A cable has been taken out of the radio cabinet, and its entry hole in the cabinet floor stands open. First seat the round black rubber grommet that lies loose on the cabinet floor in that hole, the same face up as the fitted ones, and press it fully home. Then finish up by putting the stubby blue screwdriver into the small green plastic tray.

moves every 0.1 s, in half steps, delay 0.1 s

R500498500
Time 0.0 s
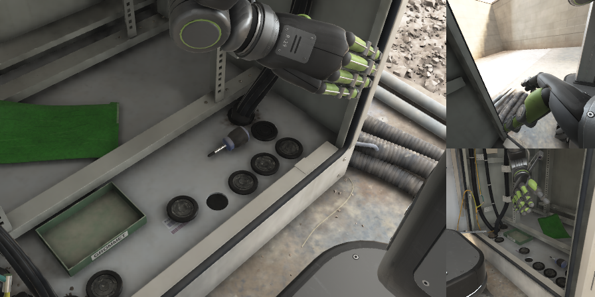C548 R540594381547562563583493445084t516498613i525600610m507602614r489602610l471598591e528505348

R496502498500504502500t500505500i500496501m500495500r500496501l501497502
R492508496502512508500
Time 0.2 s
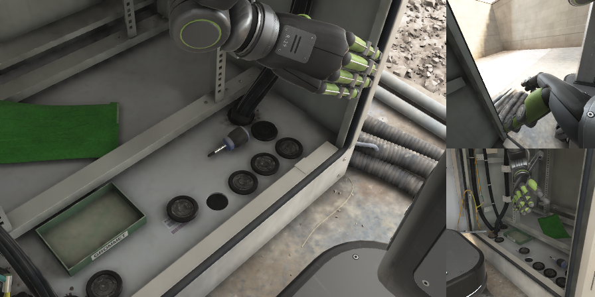C548 R540594381547562563583493445084t516498613i525600610m507602614r489602610l471597591e528505348

R484518493503526514500i500497501m500495500r500496501
R476526493505540522500t500504500m500495500r500494500l500497501
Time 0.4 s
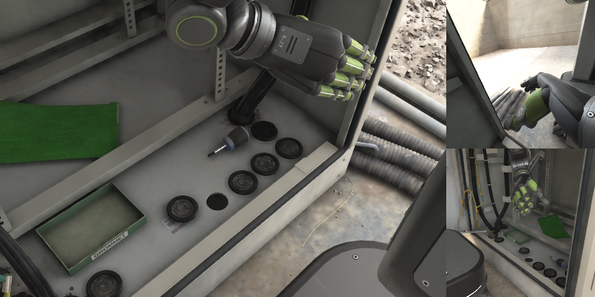C548 R539596380548563561580496440079t516502613i525597611m507598614r489598611l471595592e528505349

R470532491505548528500t500504500m500495500r500495500l500498501
R468534491505552530500t500504500i500497501
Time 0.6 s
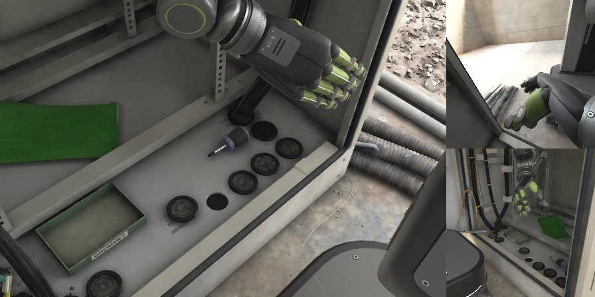C548 R537599379552566554570504429076t516504613i525597611m506595614r489594611l471593593e529507351

R468536489505552530500i500496501l500501500
R468536489505552530500i500496501l500499500
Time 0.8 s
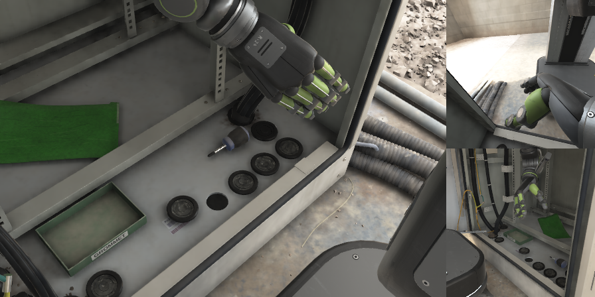C548 R533603378554571545554512417072t516506613i525595611m506593614r489593611l471593593e531509355

R470534489505552530500t500509500i500497501m500497500l500498501
R470534489505552530500t500501500i500499500m500499500l500499500
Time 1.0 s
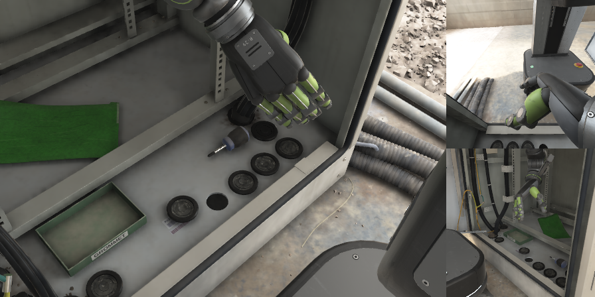C548 R530607377554576537537518409069t516507613i525593612m506593614r489593611l471592593e534511358

R470536489505552530500t500506500i500499500m500498500l500499501
R470536489505552530500t500497500m500501500
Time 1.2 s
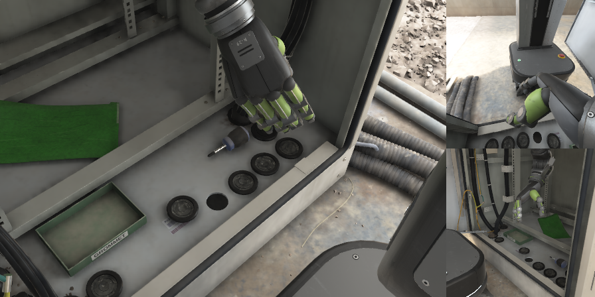C548 R527611375552581528517523404064t516511614i525591612m506591614r489593611l471592594e537512361

R470534489505552530500t500497500i500502500
R470534489505552532500
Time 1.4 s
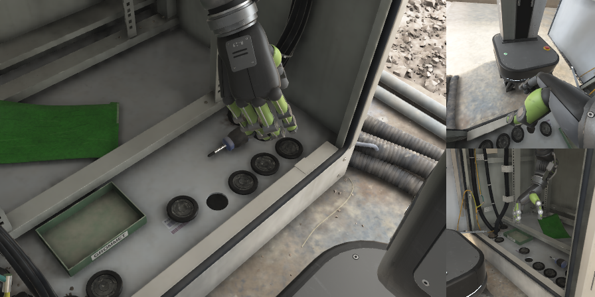C548 R524615374548586520496525403063t516511614i525588613m506591614r489593611l471592594e540512364

R470534489505552532500m500501500
R472534489505552530500
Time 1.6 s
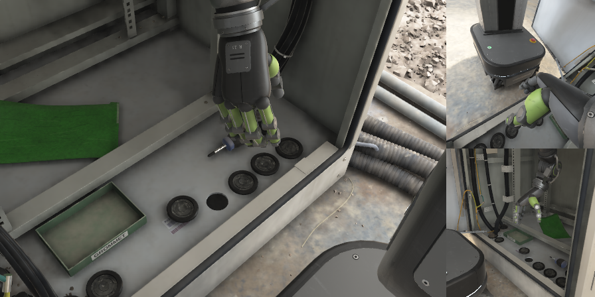C548 R521618373541590513475525407067t516508614i525591612m506592614r489593611l471591594e544513366

R472536487507552530500
R472536487507552530500
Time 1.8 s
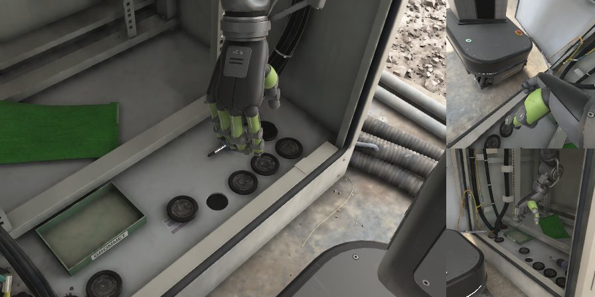C548 R518622372533594508455523414068t516508614i525592612m506592614r489593611l471591594e549513369

R472534487505552530500
R472536487505552530500
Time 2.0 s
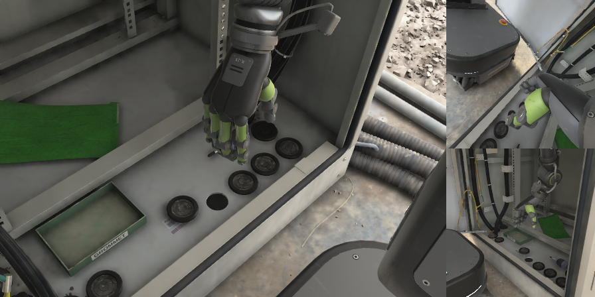C548 R514626370524597505438519424068t516508614i525592612m506592614r489593611l471591594e554514371

R473536485505552530500
R473536485507552532500
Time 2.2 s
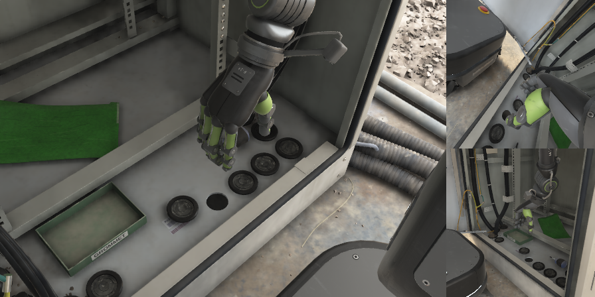C548 R511630369515599503423513437068t516508614i525592612m506592614r489593611l471591594e560517374

R473536483507552532500
R471538483505552532500
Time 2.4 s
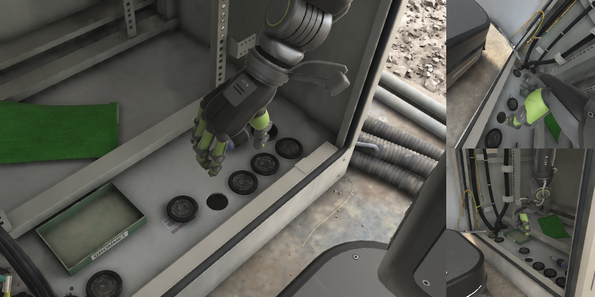C548 R508634367504600503412505453068t516508614i525592612m506592614r489593611l471591594e567522376

R475534485505548528500
R478530489505542524500
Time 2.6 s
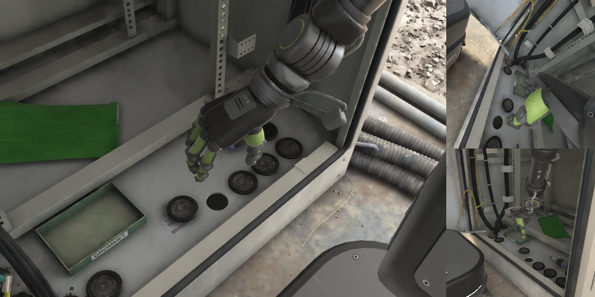C548 R505638366495600504405496470068t516508614i525592612m506592614r489593611l471591594e576531377

R482526491505538522500e565594474
R482528491505538522500e549586470
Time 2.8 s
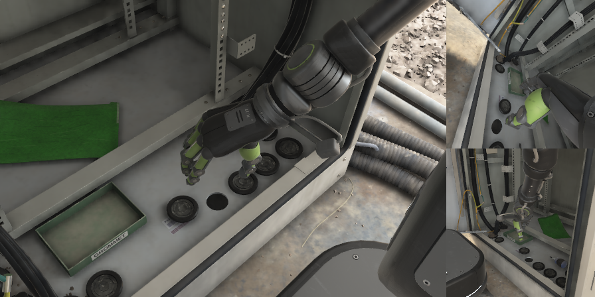C548 R502641365488599507402489485068t516508614i525592612m506592614r489593611l471591594e584541376

R478528491507540524500e529584467
R478526489505538524500e513572470
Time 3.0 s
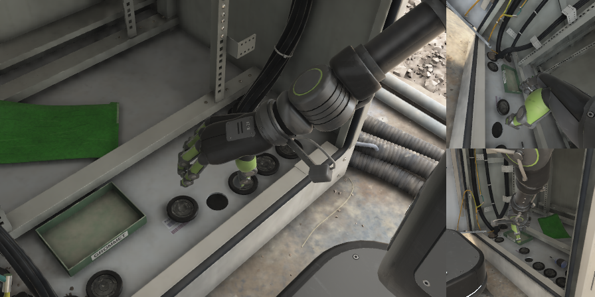C548 R501644364482598511402482498068t516508614i525592612m506592614r489593611l471591594e589549373

R480520489503530520500e501554478
R486512491503518514500
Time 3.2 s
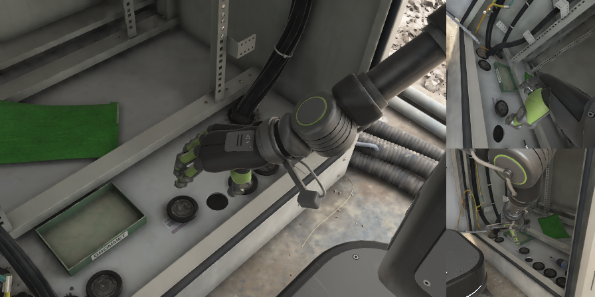C548 R499647363476596515404474511068t516508614i525592612m506592614r489593611l471591594e591557370

R492506494502508506500
hold
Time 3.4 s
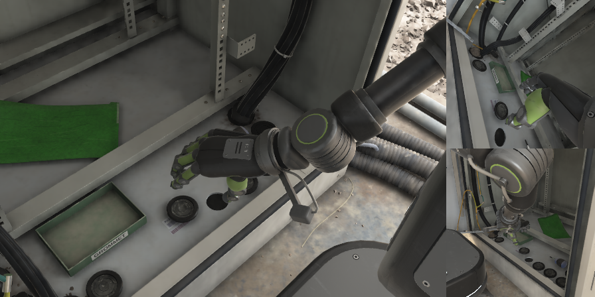C548 R497648363473595517406470516068t516508614i525592612m506592614r489593611l471591594e591561368

hold
R500498498
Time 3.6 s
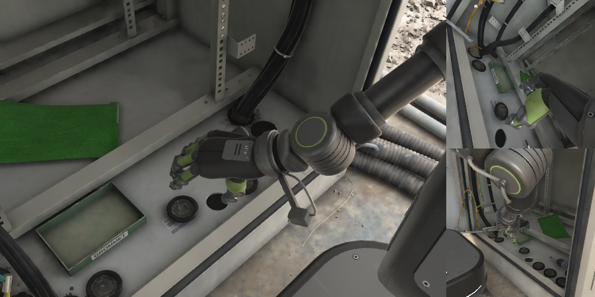C548 R497648363473595517406470516068t516508614i525592612m506592614r489593611l471591594e590561368

R500500498
R496506504498500496500
R490516508496502492500
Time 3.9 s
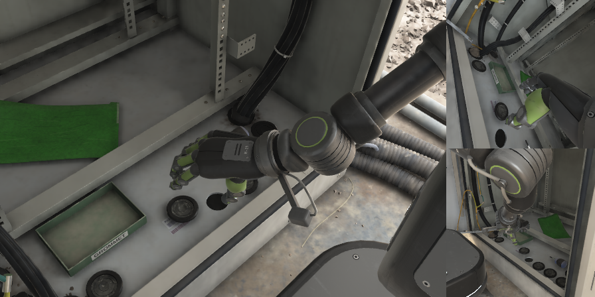C548 R497648363473595517406471516068t516508614i525592612m506592614r489593611l471591594e590561368

R479530515495502484500
R471544521491502476500
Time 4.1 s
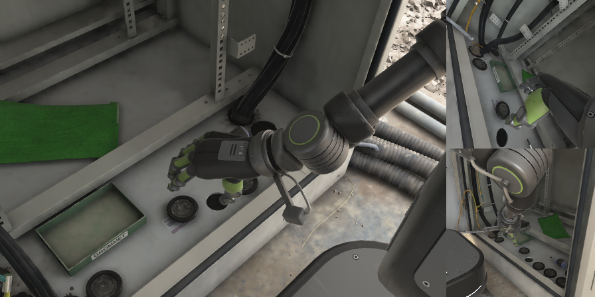C548 R496650364477596516405474518068t516508614i525592612m506592614r489593611l471591594e588562369

R465550527489504470500
R467552527489504470500
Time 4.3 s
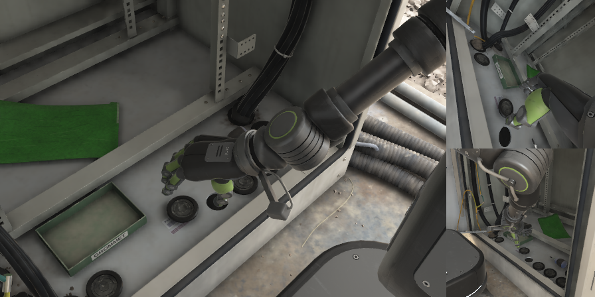C548 R493656366486598512403484519068t516508614i525592612m506592614r489593611l471591594e582562370

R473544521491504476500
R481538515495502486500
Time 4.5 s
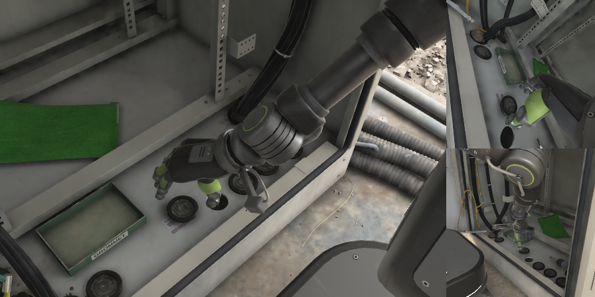C548 R490661369497600509402495521068t516508614i525592612m506592614r489593611l471591594e572561371

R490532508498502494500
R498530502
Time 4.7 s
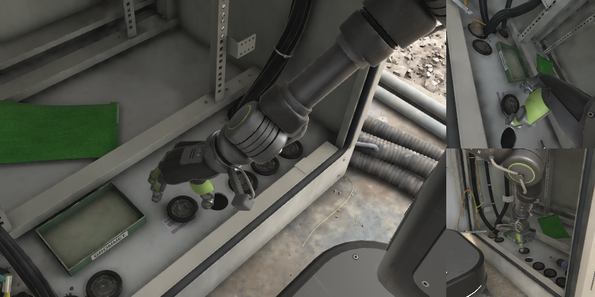C548 R488665370501600507402499521068t516508614i525592612m506592614r489593611l471591594e565561371

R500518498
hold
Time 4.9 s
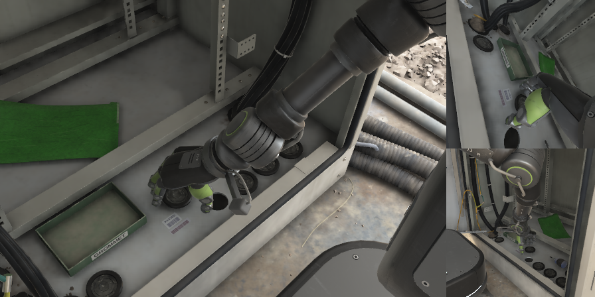C548 R488668370501600507402500522068t516508614i525592612m506592614r489593611l471591594e563563370

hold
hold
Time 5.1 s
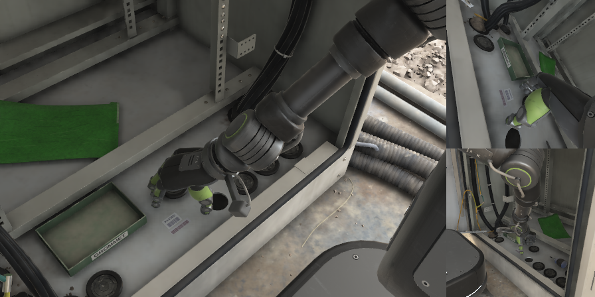C548 R488668370501600507402500522068t516508614i525592612m506592614r489593611l471591594e563564369

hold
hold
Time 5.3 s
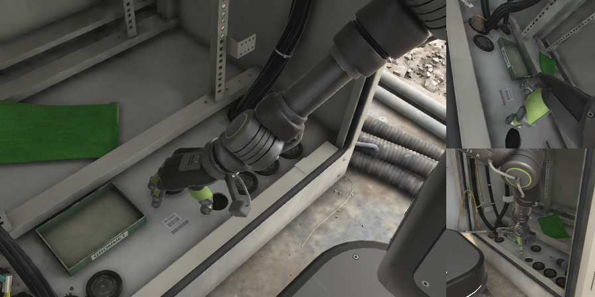C548 R488668370501600507402499522068t516508614i525592612m506592614r489593611l471591594e563564369

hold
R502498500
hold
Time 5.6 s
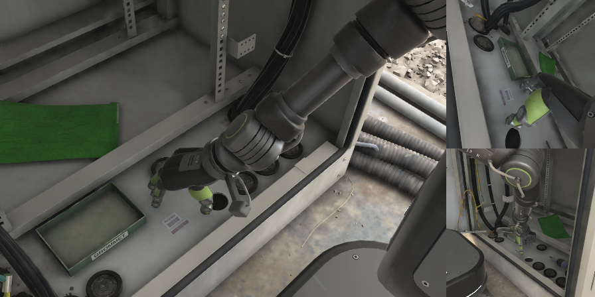C548 R488668370501600507402499522068t516508614i525592612m506592614r489593611l471591594e563564369

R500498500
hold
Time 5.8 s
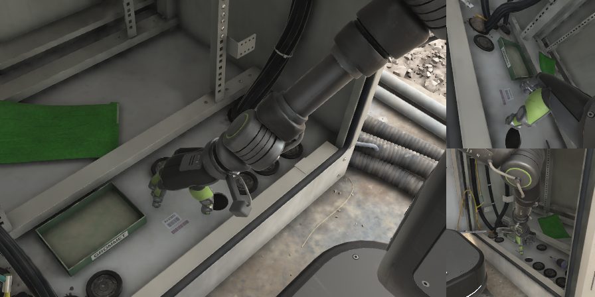C548 R488668370501600507402499522068t516508614i525592612m506592614r489593611l471591594e563564369

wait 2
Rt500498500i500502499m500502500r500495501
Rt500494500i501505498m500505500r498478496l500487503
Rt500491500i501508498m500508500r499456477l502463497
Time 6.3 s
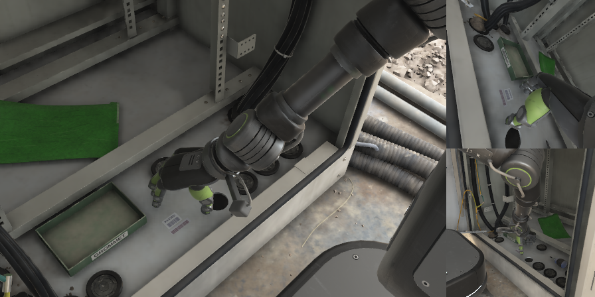C548 R488668370501600507402499522068t516508614i525592612m506593614r489592611l471591594e563564369

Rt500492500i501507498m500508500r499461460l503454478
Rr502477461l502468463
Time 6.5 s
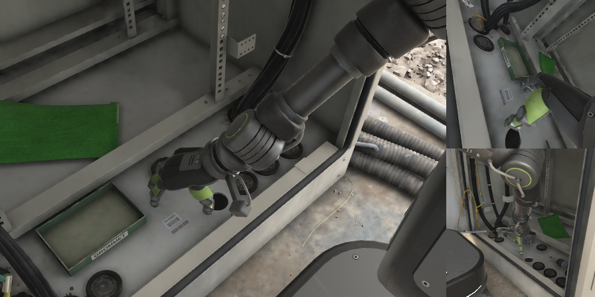C548 R488668370501600507402499522077t516503614i525596611m506597614r486569607l472576597e563564369

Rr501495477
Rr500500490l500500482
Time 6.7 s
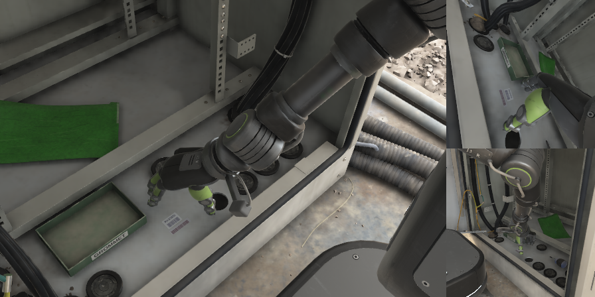C548 R488668370501600507402499522084t516499614i526598610m507601614r488546576l474544576e563564369

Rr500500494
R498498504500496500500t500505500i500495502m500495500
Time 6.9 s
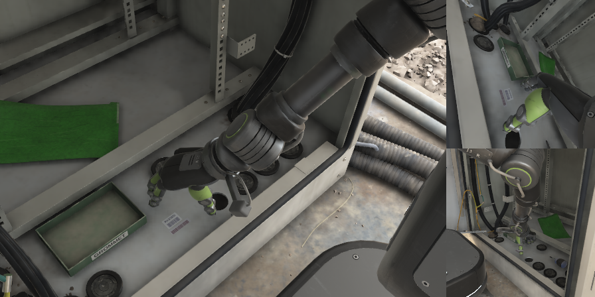C548 R488668370501600507402499522084t516498614i526597611m507602614r488546568l474544561e563564369

R496498510500490500500
R491498522500482498500
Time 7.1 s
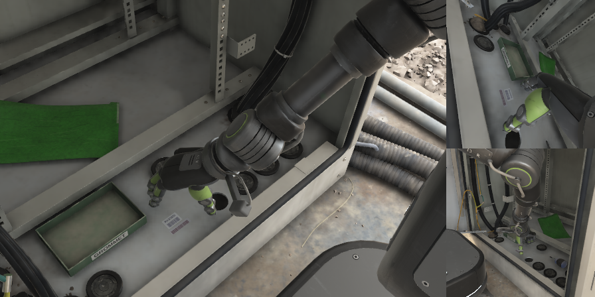C548 R488668370501600507402499521083t516499614i526596611m507601614r488546565l474544558e563564369

R489498534500472498500t500503500m500495500
R482496543500464500500t500503500m500495500
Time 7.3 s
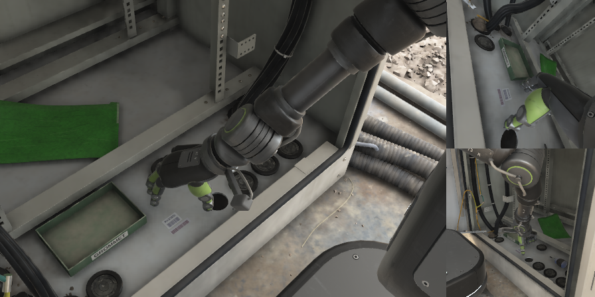C548 R487668372501600507401500515076t516503614i526592612m506598614r488546564l474544558e562563369

R482496547500460500500t500503500
R482496547502458500500t500503500i500503499
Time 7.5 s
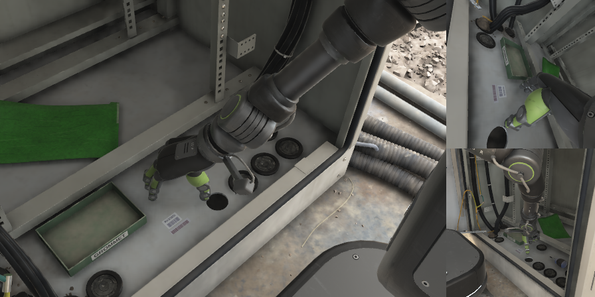C548 R486668376500600507400500503073t516504614i526592612m506594614r488546564l474544558e558561369

R482496549502458500500t500508500i500499500m500496500r500500499l500500499
R487496538500466500500t500500499i500502500m501500500l501500500
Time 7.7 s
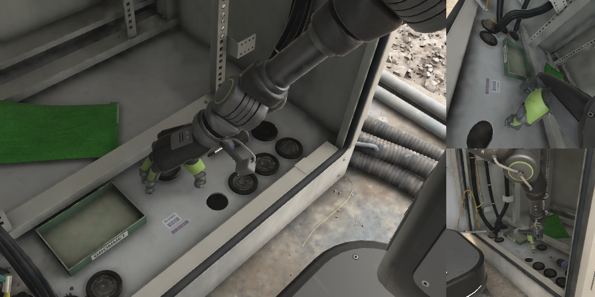C548 R484668381499600507401500488070t516506614i526592612m506593614r488546564l474544558e554562368

R491496520t500500499
R498498506500496500500t500498500i500501500m500502500
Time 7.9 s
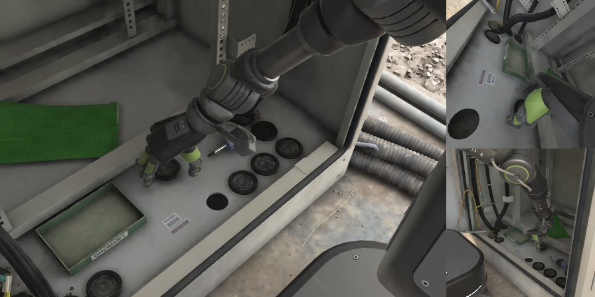C548 R482667386498600507403500475066t516510614i526593612m507591614r488546563l474544558e550565365

Rt500501500m499500500
Rt500500501i500498501l499500500
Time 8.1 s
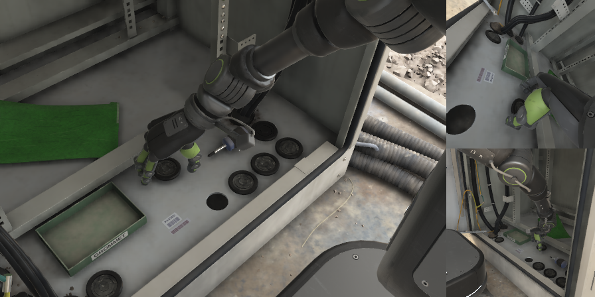C548 R482667386498600507404500473069t516508613i526594612m507593614r488546563l475544558e549565364

R500498500
Rt500499500
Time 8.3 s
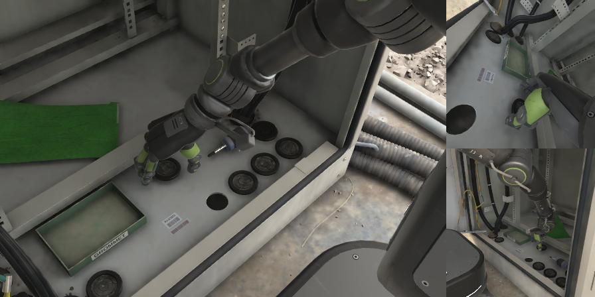C548 R482667386498600507404500473069t516508613i526594612m506592614r488546563l475544558e549565364

R500496500m501500500r500500501
Re504492512
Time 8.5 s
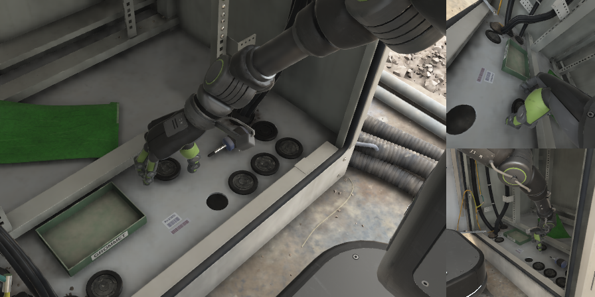C548 R482667386498600507404500473068t516508614i526591612m506592614r488546563l474544558e549565364

Re505492520
Re509494522
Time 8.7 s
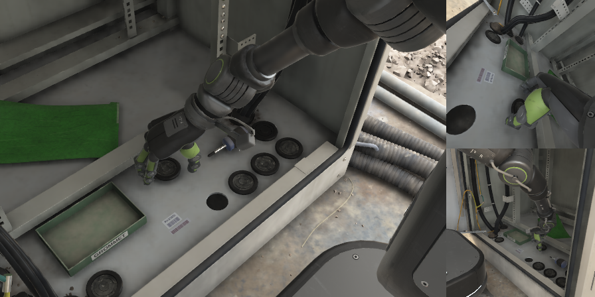C548 R482667386498600507404500473068t516507613i526590612m507592614r488546564l474544558e549565365

Re511496520
R500496500e511498520
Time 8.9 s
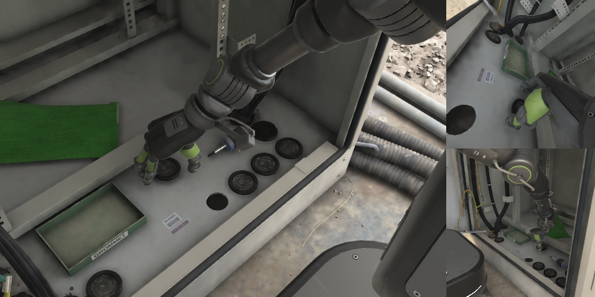C548 R482667386498600507404500473068t516507613i526590612m507592614r488546564l474544558e550564367

Re511498518
Re509498518
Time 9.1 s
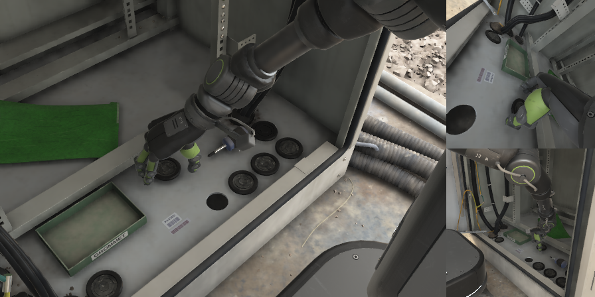C548 R482667386498600507404500473068t516507613i526590612m507592614r488546564l474544558e551564369

Re509500516
Re509500514
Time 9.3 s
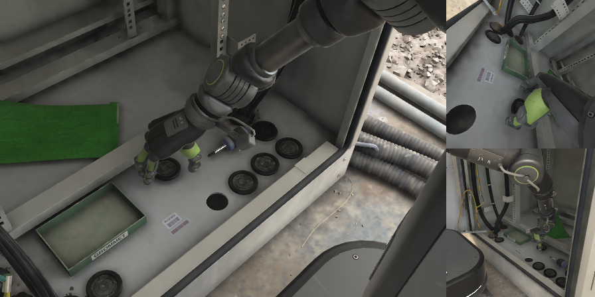C548 R482667386498600507404500473068t516507613i526590612m507592614r488546564l474544558e552564371

Re508502512
Re506502510
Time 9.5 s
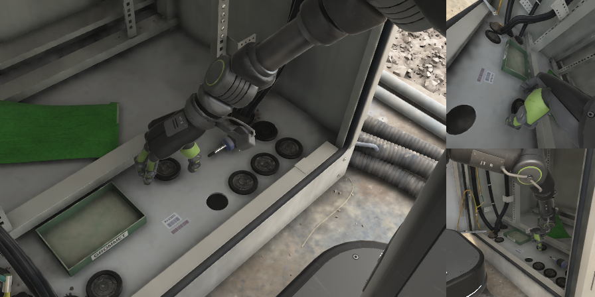C548 R482667387498600507404500473068t516507613i526590612m507592614r488546564l474544558e553564373

Re506502508
Re508502508
